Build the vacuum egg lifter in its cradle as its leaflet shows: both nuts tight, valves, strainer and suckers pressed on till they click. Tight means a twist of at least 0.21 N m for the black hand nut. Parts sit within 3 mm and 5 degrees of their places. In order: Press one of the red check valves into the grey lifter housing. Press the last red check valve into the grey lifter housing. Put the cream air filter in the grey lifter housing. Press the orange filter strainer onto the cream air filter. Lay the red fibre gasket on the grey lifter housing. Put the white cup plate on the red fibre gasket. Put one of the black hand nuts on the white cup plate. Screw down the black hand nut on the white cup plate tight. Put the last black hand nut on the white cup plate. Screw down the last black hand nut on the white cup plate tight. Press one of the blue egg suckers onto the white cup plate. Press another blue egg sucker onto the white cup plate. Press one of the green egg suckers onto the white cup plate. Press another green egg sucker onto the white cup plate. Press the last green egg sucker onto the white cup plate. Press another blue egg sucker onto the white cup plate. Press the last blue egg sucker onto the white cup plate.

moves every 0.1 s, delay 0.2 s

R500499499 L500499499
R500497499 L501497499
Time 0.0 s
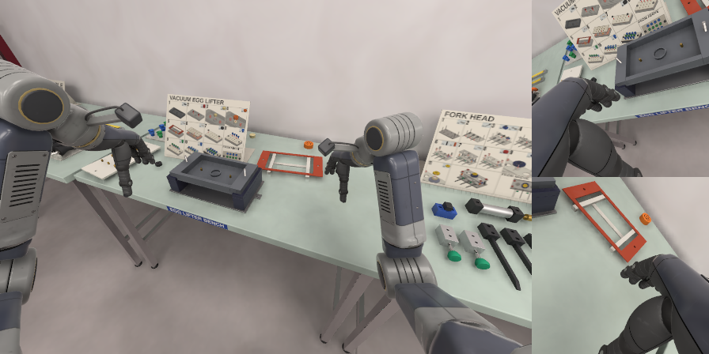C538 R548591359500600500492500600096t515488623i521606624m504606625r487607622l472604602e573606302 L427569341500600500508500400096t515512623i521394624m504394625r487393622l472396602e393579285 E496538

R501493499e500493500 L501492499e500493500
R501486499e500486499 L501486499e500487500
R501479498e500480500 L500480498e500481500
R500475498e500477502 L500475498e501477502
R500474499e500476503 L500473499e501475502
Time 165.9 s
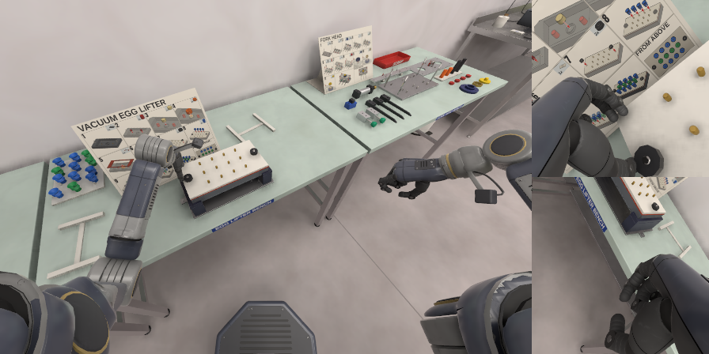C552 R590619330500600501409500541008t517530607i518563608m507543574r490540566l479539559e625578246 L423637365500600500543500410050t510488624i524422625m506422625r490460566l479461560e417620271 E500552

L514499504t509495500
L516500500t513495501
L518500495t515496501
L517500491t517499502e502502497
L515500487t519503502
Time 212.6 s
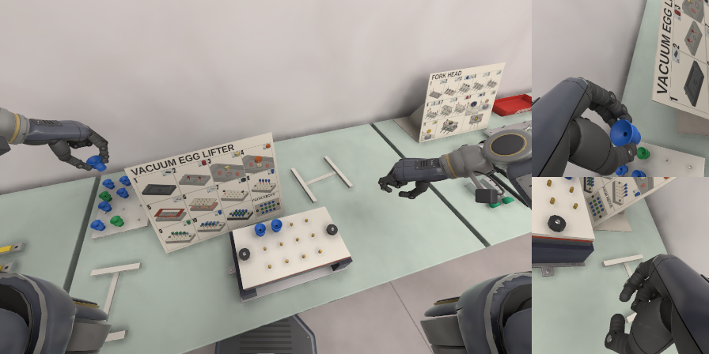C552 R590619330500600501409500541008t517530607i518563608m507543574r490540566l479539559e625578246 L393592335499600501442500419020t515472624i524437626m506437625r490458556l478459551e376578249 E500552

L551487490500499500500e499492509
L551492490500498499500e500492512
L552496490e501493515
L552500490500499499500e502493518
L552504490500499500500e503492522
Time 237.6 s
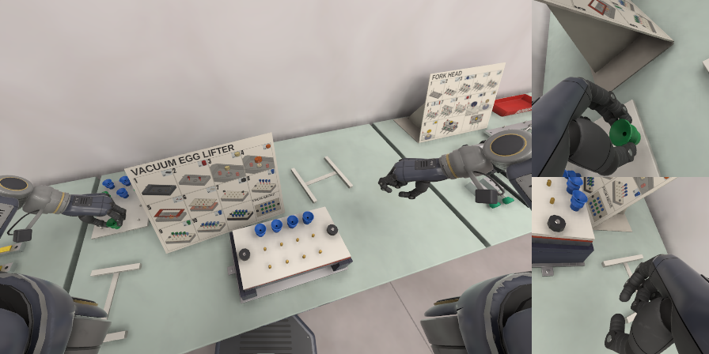C552 R590619330500600501409500541008t517530607i518563608m507543574r490540566l479539559e625578246 L378648318499600500406499466020t515472624i524437626m507437626r490460560l479461554e378585242 E500552

L543475475499507499500r500499498l500499499e502495475
L545476477499506499500e502495481
L546477479500506499500e502495485
L548480480500507499500r499499499l500499499
L550482482500507499500
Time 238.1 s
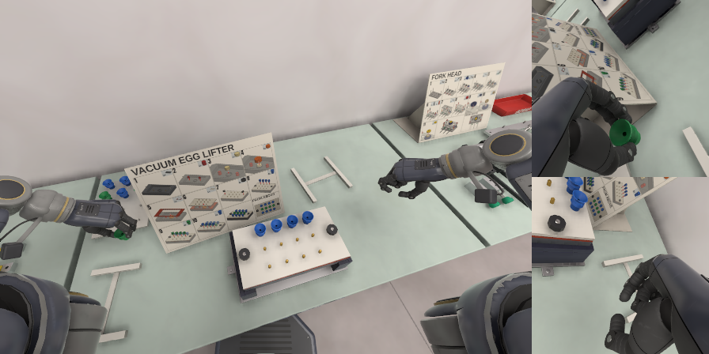C552 R590619330500600501409500541008t517530607i518563608m507543574r490540566l479539559e625578247 L401634304499600500403499477020t515472624i524437626m507437626r490459557l479460552e379582226 E500552

L551483485500507499500e499499502
L551485487499506499500e497498509
L552487488499506500500e495498516
L553489489500507500500e495500524
L554490491500507499500e494501532
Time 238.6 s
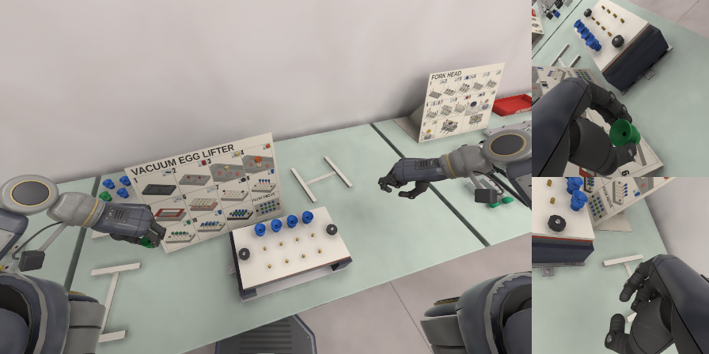C552 R590619330500600501409500541008t517530607i518563608m507543574r490540566l479539559e625578247 L428624296499600500401499490020t515472624i524437626m507437626r490458556l478459551e379581224 E500552

L554492494500506499500e495502542
L554495495500506499500e499503552
L554498497501506499500e505503559
L555501499501506499500e512504566
L555504501500506499500e521505570
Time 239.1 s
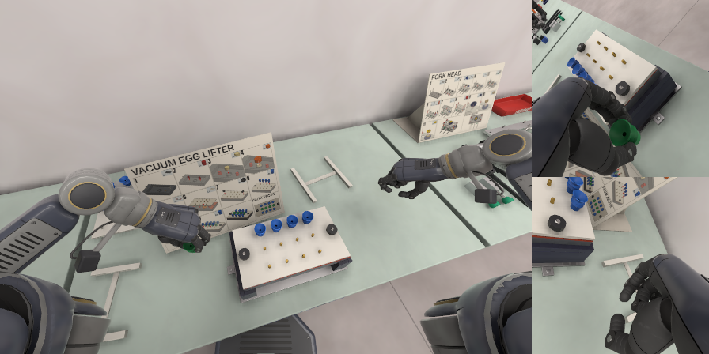C552 R590619330500600501409500541008t517530607i518563608m507543574r490540566l479539559e625578247 L458620292499600500400499502020t515472624i524437626m507437626r490458556l478459551e376581245 E500552

L554509503500506499500
L553513505501506499500
L548517507501504500500
L540520509
L526517507
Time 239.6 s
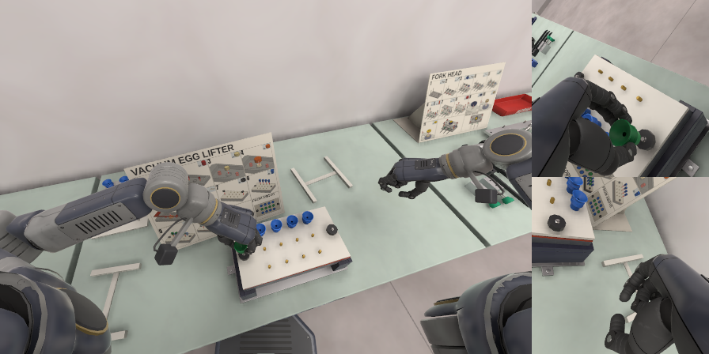C552 R590619330500600501409500541008t517530607i518563608m507543574r490540566l479539559e625578246 L487623293499600500401499514020t515472624i524437626m507437626r490458556l478459551e388584281 E500552

L511508504
hold
L498500500t503480494r500499500
L498500499500500499500
hold
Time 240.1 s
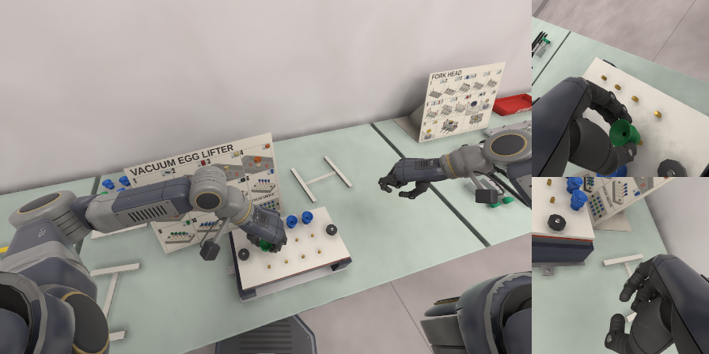C552 R589619330500600501409499541008t517530607i518563608m507543574r490540566l479539559e625578246 L499629296499600500401499515020t515472624i524437626m507437626r490458556l478459551e399588292 E500552

hold
L498500501e499496501
L497500502
L497502501
L498505499
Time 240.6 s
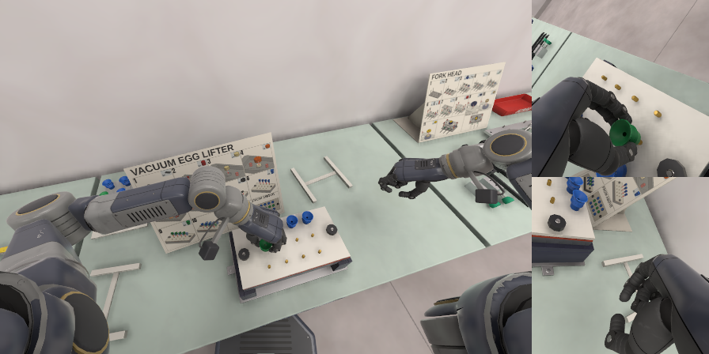C552 R590619330500600501409499541008t517530607i518563608m507543574r490540566l479539559e625578246 L499629296500600500401500515020t516472624i524437626m507437626r490457556l478459551e398588291 E500552

L499508499
L499509499
L499509499
L500507499
L499504499
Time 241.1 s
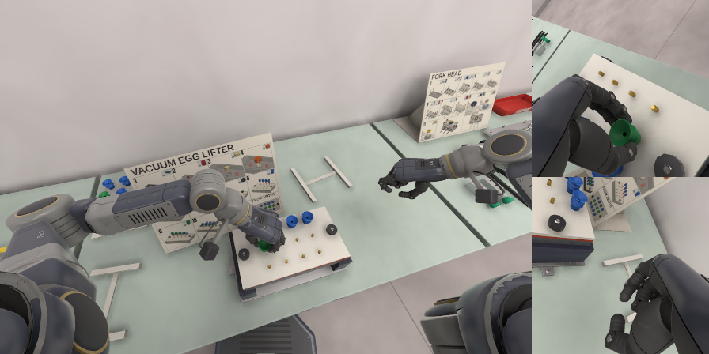C552 R590619330500600501409499541008t517530607i518563608m507543574r490540566l479539559e625578246 L499633297500600500401500515020t516472624i524437626m507437626r490457556l478459551e398589290 E500552

hold
hold
L499501500
L499498500
hold
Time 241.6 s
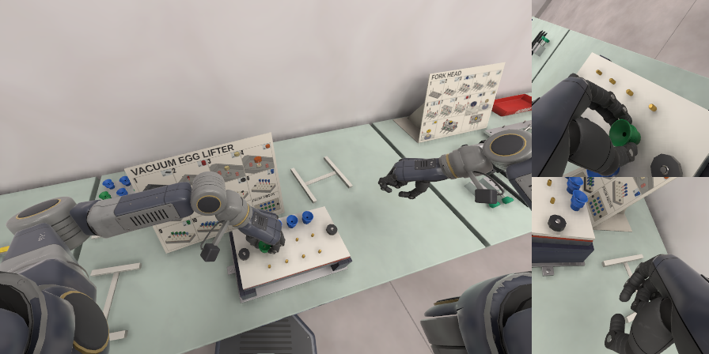C552 R590619330500600501409499541008t517530607i518563608m507543574r490540566l479539559e625578246 L499634297500600500401500515020t516472624i524437626m507437626r490457556l478459551e398590289 E500552

hold
Lt501484495i499508497m499507497
Lt500495499i499503499m500502499
Lt500501500i500499500m500499500
Lt500502500i500498500m500498500
Lt500503500i500497500m500497500
Lt500504500i500496500m500496500
Lt499508500i499491500m500491500r500502504l500501504
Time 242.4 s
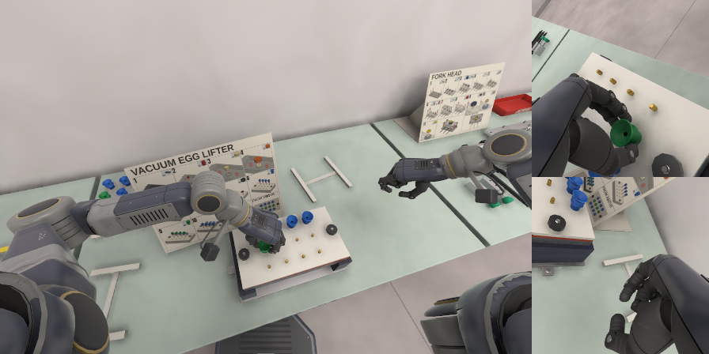C552 R590619330500600501409499541008t517530607i518563608m507543574r490540566l479539559e625578246 L499634297500600500401500515025t516475624i524435626m507435626r490457556l478459551e398590290 E500552

Lt499505500r500501503l500501503
Lt499502500r500502506l501502505
Lr500500504l500500503
L499497499r500500504l500500503
L497487500r500500502l500500503
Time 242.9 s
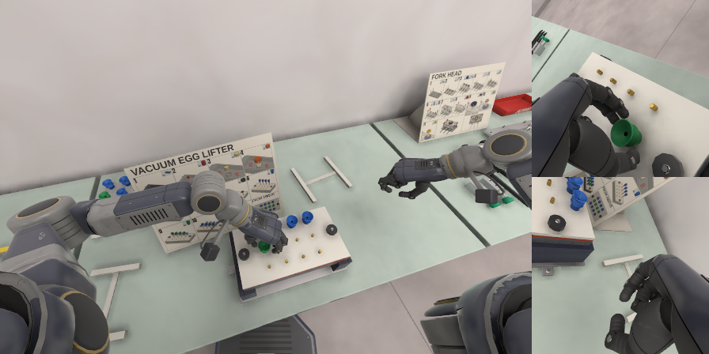C552 R590619330500600501409499541008t517530607i518563608m507543574r490540566l479539559e625578246 L499634297500600500401500515040t515481624i523426626m507426626r490459561l478460555e398590290 E500552

L492475502t500501500i500499500m500499500r500500502l501500502
L479469509500497500500r500500502
L466468516500494500500l501500501e476481483
L460468519500491500500r500501501
L458469520500489500500r500501501l500501501
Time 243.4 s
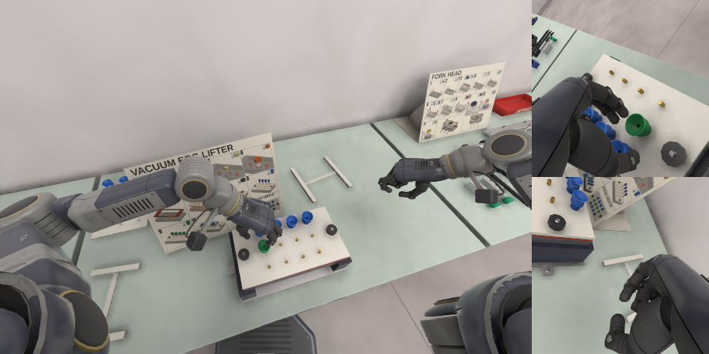C552 R589619330500600501409499541008t517530607i518563608m507543574r490540566l479539559e624578246 L490621301500600500401500511042t515481624i523425626m507425626r490459565l479460559e391583286 E500552

L458470520500488500500
L458471521500488500500e481485474
L458473521500488501500
L457474522500488501500
L456475522500488500500
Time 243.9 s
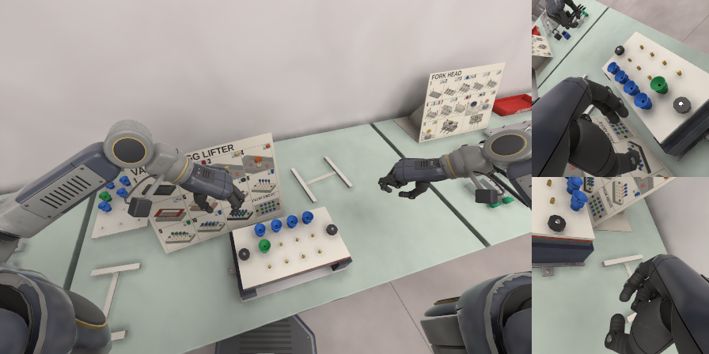C552 R590619330500600501409499541008t517530607i518563608m507543574r490540566l479539559e625578246 L470606311500600501400500491042t515482624i523425626m507425626r490460566l478461560e382577274 E500552

L455477522500488500500e491488482
L454480522500488501500e492486484
L454482522500488501500e494488487
L454484523500488500500e496490491
L453487524500487500500e497492493
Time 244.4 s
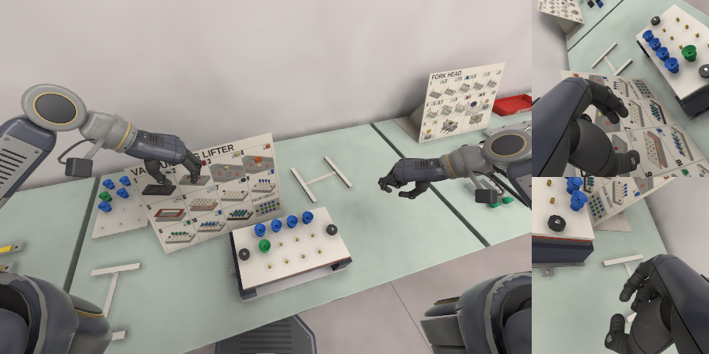C552 R590619330500600501409500541008t517530607i518563608m507543574r490540566l479539559e625578246 L446594324500600501405500469042t515482624i523425626m507425626r490460566l478461560e376572263 E500552

L452491524500488500500e498492496
L451496524500488501500e498494496
L451501523500488501500e499496498
L452506523500488500500e500499500
L454515523500488500500
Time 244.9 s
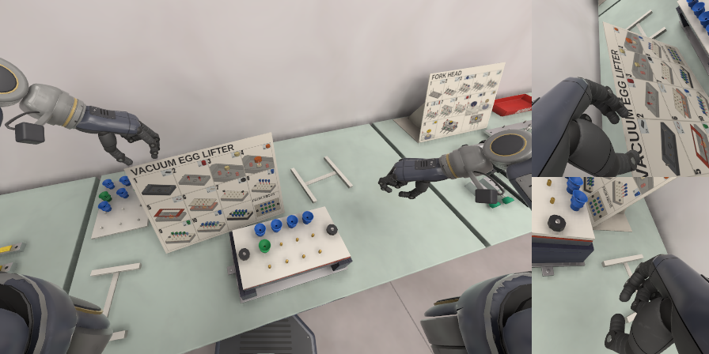C552 R590619330500600501409500541008t517530607i518563608m507543574r490540566l479539559e625578246 L419589337500600500415500448042t515482624i523425626m507425626r490460566l478461560e375567258 E500552

L457522522501488501500
L460528520501488501500
L463534518500487501500e503512504
L468540516500487501500e503513502
L473544514501488501500e504517501
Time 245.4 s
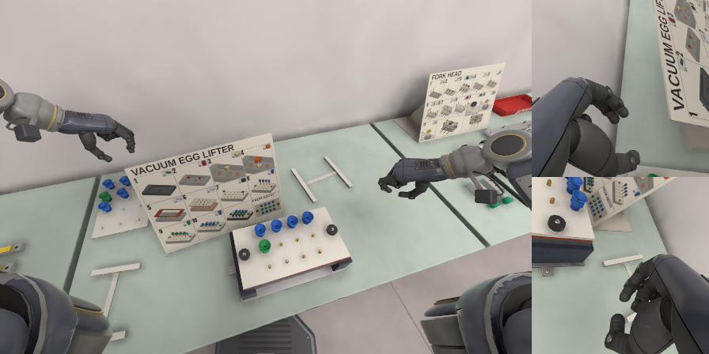C552 R590619330500600501409500541008t517530607i518563608m507543574r490540566l479539559e625578246 L395600349500600500429500430042t515482624i523425626m507425626r490460566l478461560e376571259 E500552

L478547511501488501500e505520501
L481549509501488500500e507523501
L484551508501490500500e508523502
L487552506501492501500e509522504
L490549505e510520506
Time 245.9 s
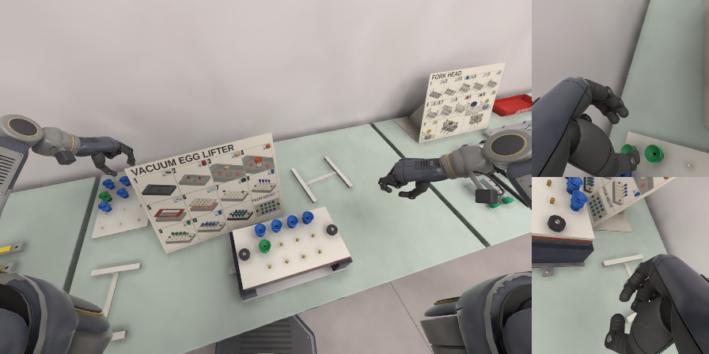C552 R590619330500600501409500541008t517530607i518563608m507543574r490540566l479539559e625578246 L381628356500600500448500414042t515482624i523425626m507425626r490460566l478461560e379582260 E500552

L493543503
L497525501500499500500
L500507500
L500499499
hold
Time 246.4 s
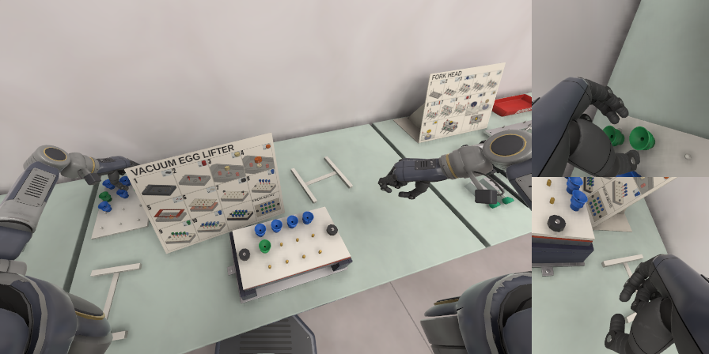C552 R590619330500600501409500541008t517530607i518563608m507543574r490540566l479539559e625578246 L377646358500600500452500412042t515482624i523425626m507425626r490460566l478461560e383590263 E500552

L500501498
L501510498
L502519498500501500500
L501524499
L500523499t500495500i500505500m500506500
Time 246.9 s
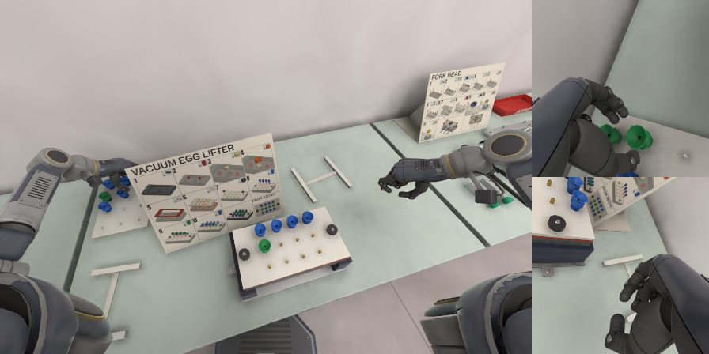C552 R590619330500600501409500541008t517530607i518563608m507543574r490540566l479539559e625578246 L378649358500600500452500412042t515482624i523425626m507425626r490460566l478461560e383591263 E500552

L501515499t500488500i500513500m500513500
L500505499t500488500i500513500m500513500
Lt500490500i500507499m500507499
Lt500498499i500503499
Lt501490497i499506498m499506497r500500498l501500498
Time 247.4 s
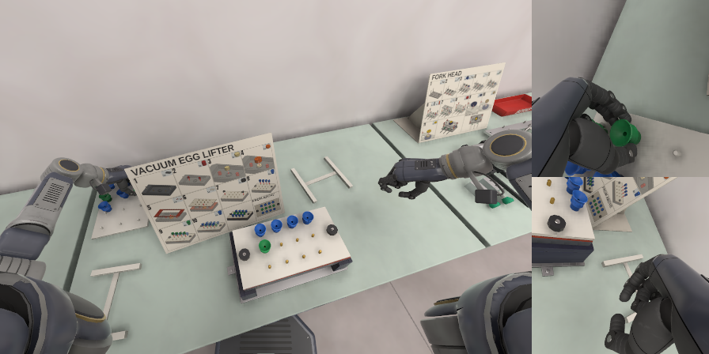C552 R590619330500600501409500541008t517530607i518563608m507543574r490540566l479539559e625578246 L378658358500600500451500413022t515473625i524435626m507436627r490460566l478461560e386595264 E500552

Lt502482494i499510497m499510496r500500497
L500497499t502480494i498510497m499510496r500500497l501500497
L501483499t502480494i498511497m500511496r500500497e494491497
L501466499r500500497l501500497e490485495
L502453498500504500500r500500497e489480497
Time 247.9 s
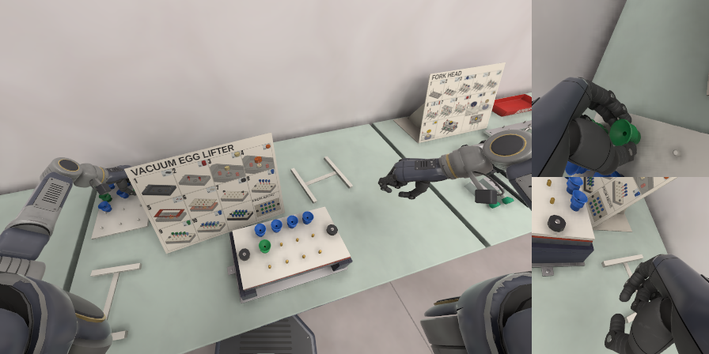C552 R590619330500600501409500541008t517530607i518563608m507543574r490540566l479539559e625578246 L378655358500600500451500413020t515472624i523436626m506437626r490460563l479461557e385593263 E500552

L504447497500508500500r500500497l500500498e489476500
L507445496500510500500r500499497l500500498
L510446495500512500500
L513446494500512500500r500499498l500499498
L515447492499512499500e494474505
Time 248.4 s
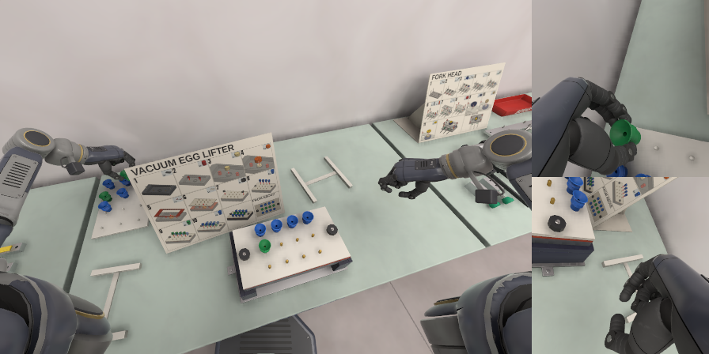C552 R590619330500600501409500541008t517530607i518563608m507543574r490540566l479539559e625578246 L380630357499600501441500419020t515472624i524437626m507437626r490460559l479461553e380584262 E500552

L519449490499512499500e495475504
L524452489500512500500r500499499l500499499e496478503
L529455486500512500500e497482502
L532458484500512499500e498484503
L536463483500512499500r499499499l500499499e498484501
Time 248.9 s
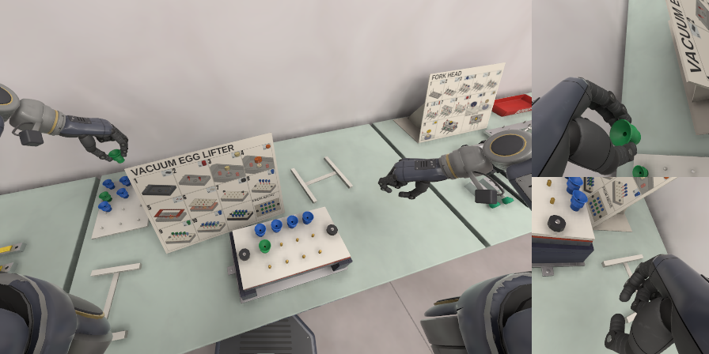C552 R590619330500600501409500541008t517530607i518563608m507543574r490540566l479539559e625578246 L392601351499600501423500436020t515472624i524437626m507437626r490458557l478459551e377570264 E500552

L540469481499512500500
L544476479499512500500
L547481478500512500500
L548487477500512499500e501497504
L549492477499512499500e502497507
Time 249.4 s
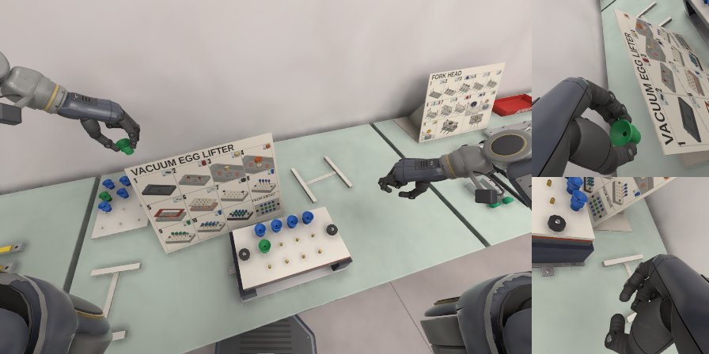C552 R590619330500600501409500541008t517530607i518563608m507543574r490540566l479539559e625578246 L412586343499600500412499453020t515472624i524437626m507437626r490458556l478458551e376564264 E500552

L550497477499512499500e503501509
L550501477500512499500e504503511
L549506477500512500500e505505513
L549509477500512500500e506506515
L548512477500512499500e508506517
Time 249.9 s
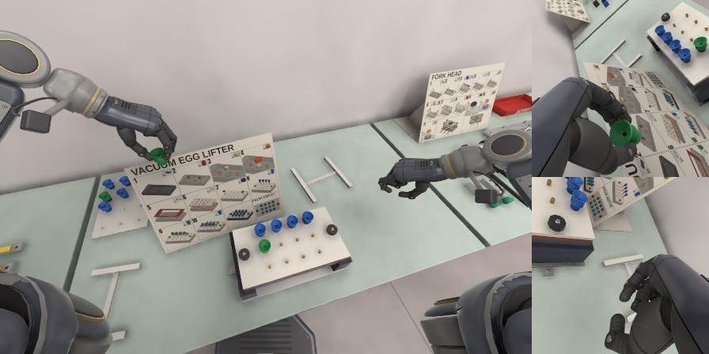C552 R590619330500600501409500541008t517530607i518563608m507543574r490540566l479539559e625578246 L439584331499600500403499475020t515472624i524437626m507437626r490458556l478458551e377564267 E500552

L547515477500512499500e511508521
L546518478500512499500t501479494r500499500e512509522
L546521478500512499500e514508523
L545523479500512500500
L543525479500512500500
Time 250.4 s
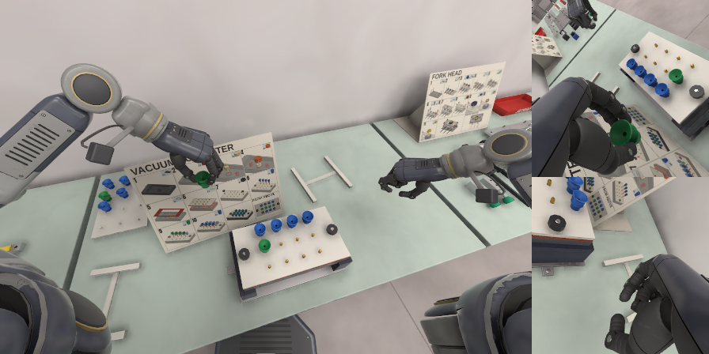C552 R590619330500600501409500541008t517530607i518563608m507543574r490540566l479539559e625578246 L466592319499600500400499497020t515472624i524437626m507437626r490457556l478458550e381567278 E500552

L542527479500512499500
L541528480500512499500e523511525
L540530481500512499500e526510525
L538533481500512500500
L537535482501509500500
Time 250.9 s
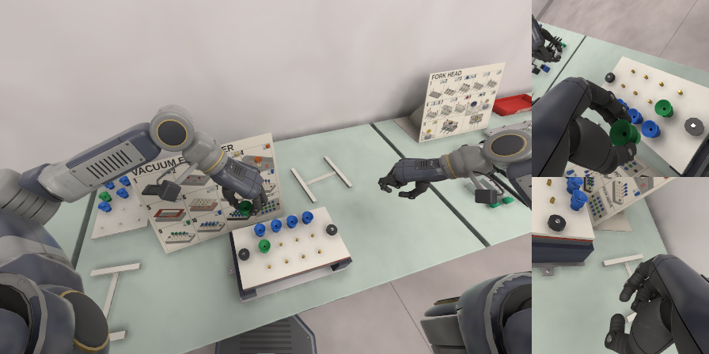C552 R590619330500600501409500541008t517530607i518563608m507543574r490540566l479539559e625578246 L489607309499600500402499521020t515472625i524437626m507437626r490457556l478458550e393573292 E500552

L535536483501505499500
L530535485500502499500e524515511
L524530488500501499500
L513518493
L503506497
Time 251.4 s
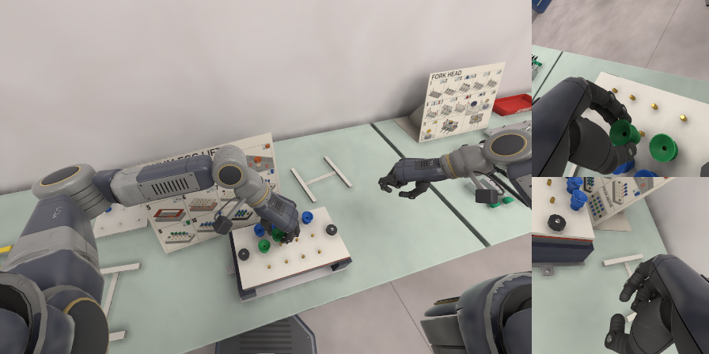C552 R589619330500600501409500541008t517530607i518563608m507543574r490540566l479539559e625578246 L510628300499600500405499533020t515472625i524437626m507437626r490457556l478458550e410582303 E500552

hold
hold
hold
L498498501
L496498502
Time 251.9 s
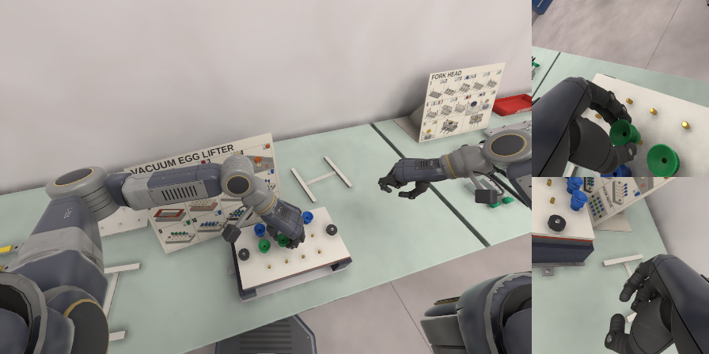C552 R589619330500600501409500541008t517530607i518563608m507543574r490540566l479539559e625578246 L511629299500600500405500532020t515472625i524437626m507437626r490457556l478458550e411583303 E500552

L496500501
L498502499
L499504499
L499506499
L499508499
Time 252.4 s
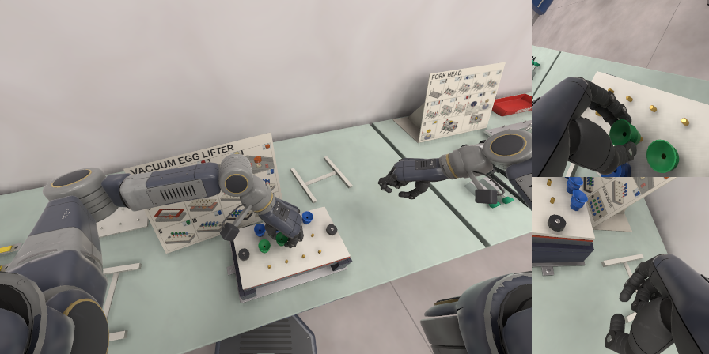C552 R589619330500600501409499541008t517530607i518563608m507543574r490540566l479539559e625578246 L510630300500600500405500532020t515472625i524437626m507437626r490457556l478458550e410584303 E500552

L499509498
L499508499
L499507499
L499505499
hold
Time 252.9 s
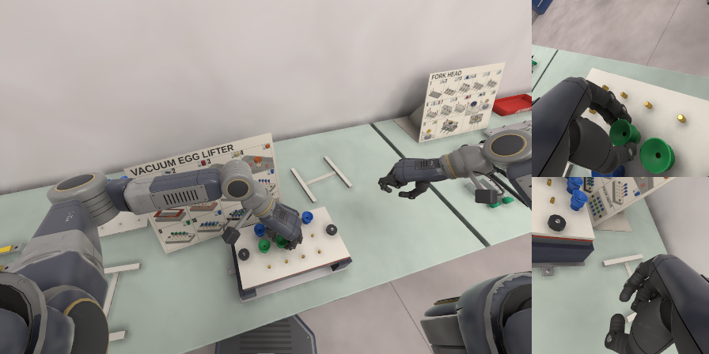C552 R589619330500600501409499541008t517530607i518563608m507543574r490540566l479539559e625578246 L510634300500600500405500532020t515472625i524437626m507437626r490457556l478458550e410586302 E500552

hold
L499500500
L499498500
L499498500
hold
hold
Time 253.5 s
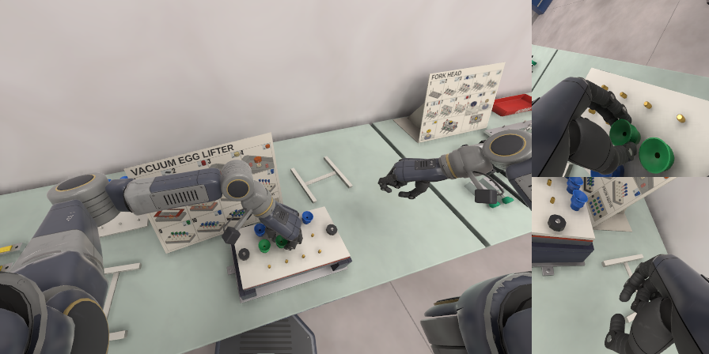C552 R589619330500600501409499541008t517530607i518563608m507543574r490540566l479539559e625578246 L510634300500600500405500532020t515472625i524437626m507437626r490457556l478458550e410586302 E500552

Lt500490497i499505498m500505498
Lt500501500i500501500m500501500
Lt500502500i500499500m500499500
Lt500503500i500498500m500498500
L499499499t500503500i500496500m500496500
Lt500506499i499492499m500492499r500501502l500501501
Lt500506500i500491499m500492499r500503504l501502505
Li500495500r500501505l500501504
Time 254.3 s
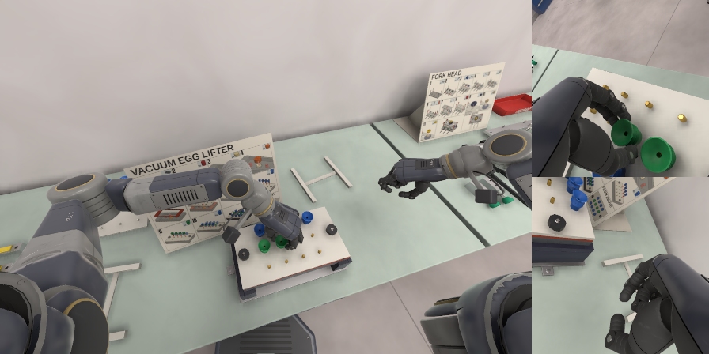C552 R589619330500600501409499541008t517530607i518563608m507543574r490540566l479539559e625578246 L510633300500600500405500532028t515476625i524432626m507433626r490457556l478458550e410586302 E500552

Lr500501503l501502504
Lr500500502l501501504
L498492499r500500502l501501504
L498478500t500499500r500500502
L490467504500498500500t500501500i500499500m500499500r500500502e492481503
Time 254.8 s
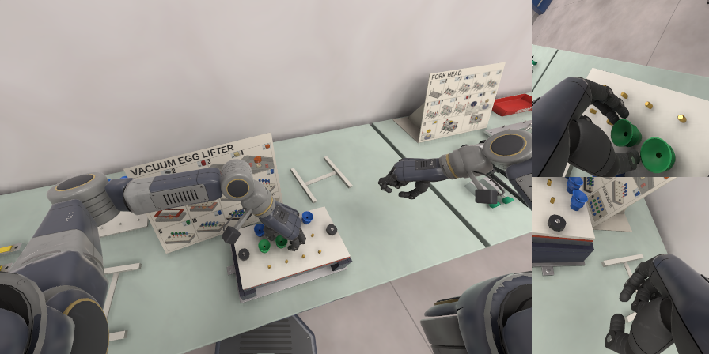C552 R589619330500600501409499541008t517530607i518563608m507543574r490540566l479539559e625578246 L510633300500600500405500532040t515481625i524426626m507426625r490459562l479461557e410586302 E500552

L477462510500494500500r500500502l500500501
L466462516500489500500r500500502
L461464518500485500500
L459468519500483500500r500501501e468483476
L458471520500482500500e469484473
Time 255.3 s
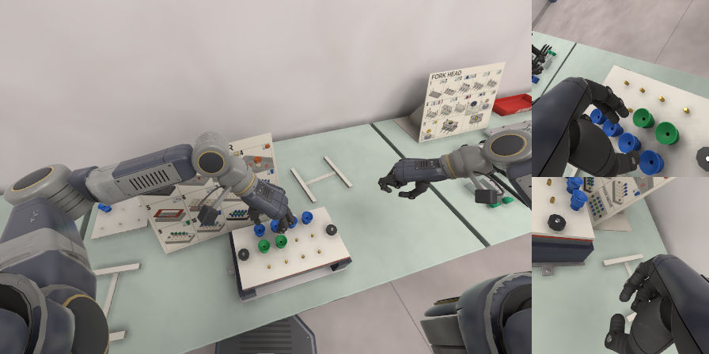C552 R589619330500600501409499541008t517530607i518563608m507543574r490540566l479539559e624578246 L499615306500600500402500521042t515482625i524425626m507425625r490459565l478461559e402578299 E500552

L457472521500482501500e472487472
L456474522500483501500e476489472
L455477523500483500500e479490471
L453479523500482500500e481492471
L453481523500482500500e484491473
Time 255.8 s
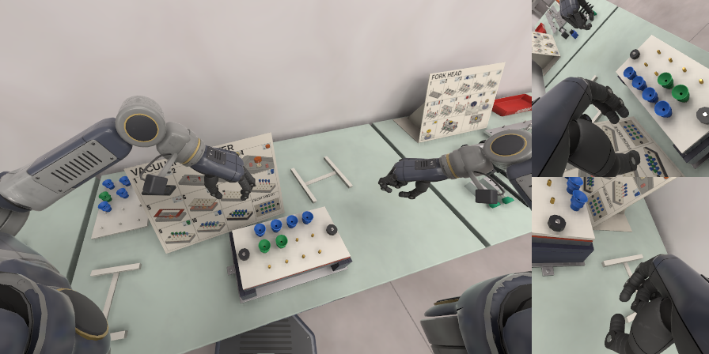C552 R590619330500600501409499541008t517530607i518563608m507543574r490540566l479539559e625578246 L476599317500600501401500488042t515482625i524425626m507425625r490460566l478461560e386570284 E500552

L453483523500482500500e487492475
L452486524500482501500e489493477
L451490524500482501500e492494481
L451492524500482500500e493496482
L451495524500482500500e496497487
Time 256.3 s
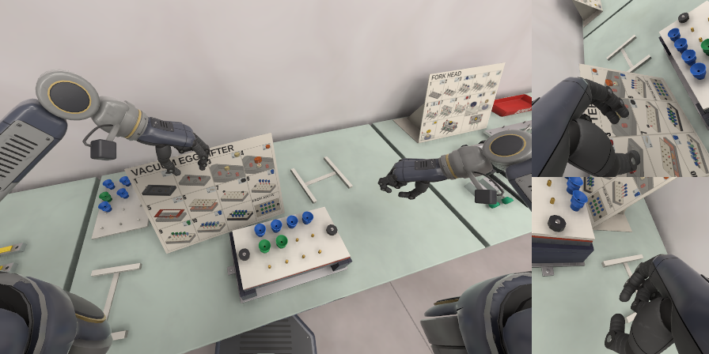C552 R590619330500600501409499541008t517530607i518563608m507543574r490540566l479539559e625578246 L450591331500600500411500455042t515482625i524425626m507425625r490460566l478461560e378567269 E500552

L451499524500483501500e497498490
L451504524500483501500e497500490
L452508524501482501500e498499493
L453512524501482500500e499502495
L454516523500482500500e500505498
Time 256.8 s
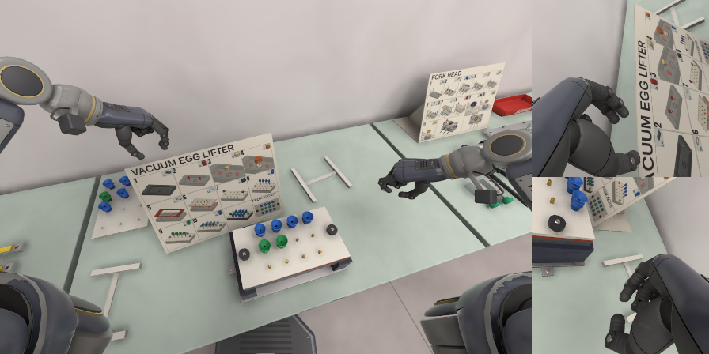C552 R590619330500600501409500541008t517530607i518563608m507543574r490540566l479539559e625578246 L421591345500600500433500425042t515482625i524425626m507425625r490460566l478461560e375565260 E500552

L455522522500482501500e501507500
L457527521501482501500e501509499
L460531520501482500500e502511501
L463535518501482500500e503513503
L466538517501482501500
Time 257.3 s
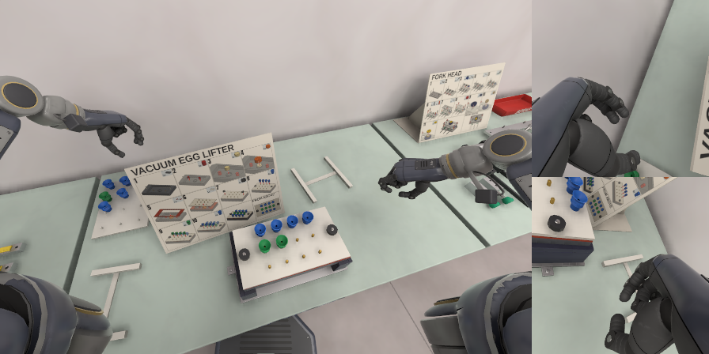C552 R590619330500600501409500541008t517530607i518563608m507543574r490540566l479539559e625578246 L399602357500600500459500409042t515482625i524425626m507425625r490460566l478461560e375568259 E500552

L469541516500482501500
L472544515500482501500
L475546513501484500500e507518508
L478548512501487500500e508517510
L480547510501492501500e510518512
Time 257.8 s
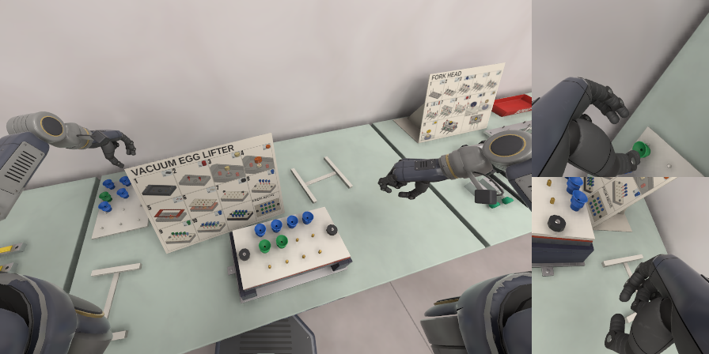C552 R590619330500600501409500541008t517530607i518563608m507543574r490540566l479539559e625578246 L380624366500600499492499400042t515482625i524425626m507425625r490460566l478461560e378577262 E500552

L484545509501497501500e512519514
L489534506
L496516502
hold
hold
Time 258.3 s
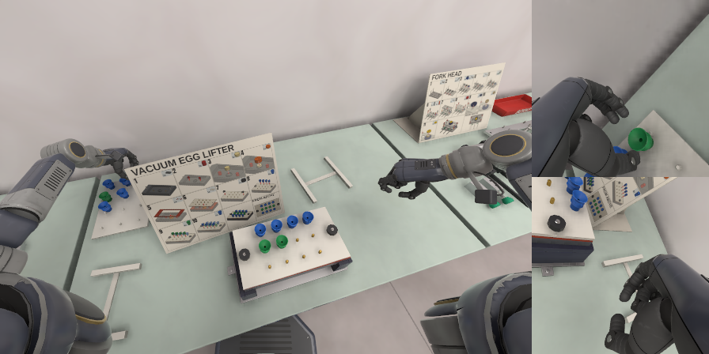C552 R590619330500600501409500541008t517530607i518563608m507543574r490540566l479539559e625578246 L371646370500600500502500400042t515482625i524425626m507425625r490460566l478461560e383586268 E500552

L501499499
hold
L500505500
L499515500500499500500
L499523499
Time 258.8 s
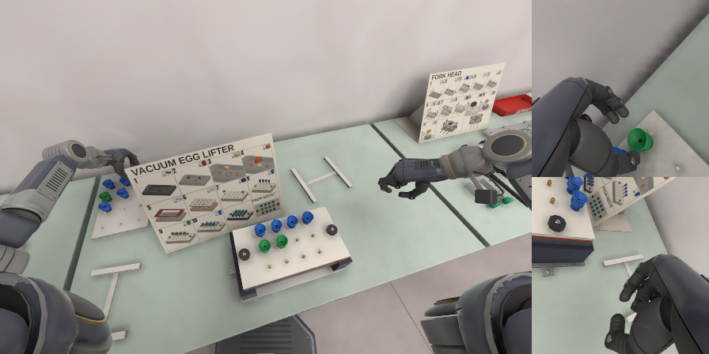C552 R590619330500600501409500541008t517530607i518563608m507543574r490540566l479539559e625578246 L371647370500600500502500400042t515482625i524425626m507425625r490460566l478461560e383586268 E500552

L500525499
L500520499t500491500i500510500m500509500
L500510499t500487500i500513500m500512500
Lt500488500i500513500m500513500
Lt500495500m499506500
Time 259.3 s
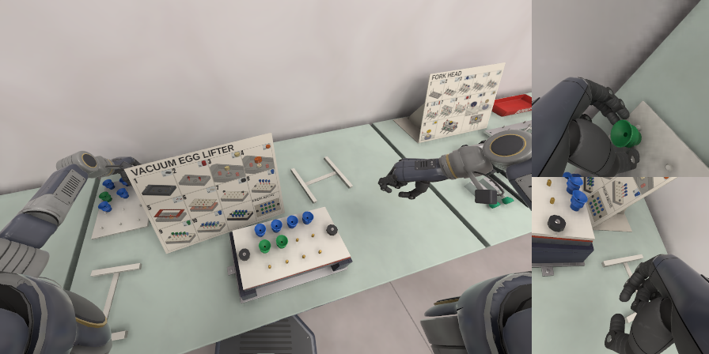C552 R590619330500600501409500541008t517530607i518563608m507543574r490540566l479539559e625578246 L371658370500600500503500400032t515477625i524430626m507430626r490460566l478461560e386591270 E500552

Lt500496499i499504499m499502499
L500500499t501487496i499506497m499504497r500499499l500499498
Lt502481494i498508497m500507497r500500497l501500497
L501491499t502480494i498510497m500508497r500500497l501499497
L501474499t502480494i498511497r500500497l501499497e492487497
